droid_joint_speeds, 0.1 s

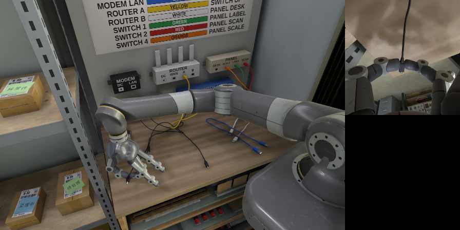R joints 17 107 95 91 -137 118 167, 530 306 53, -16 3 -99, -66 -74 9, 5, tips 0 -16 157, 30 126 155, 0 12 159, -30 113 166. Torso joints 880. Base. Camera 2 438 711, 68 -44 -59, -56 -82 -4

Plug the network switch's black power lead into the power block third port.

[-0.01, -0.07, -0.03, -0.06, 0.07, -0.02, -0.20, 1.00, 0.000, 0.000, 0.000, 0.000, 0.000, 0.000, 0.000, 0.000, 0.000, 0.000, 0.000, 0.000, 0.001, 0.000, 0.000, 0.00]
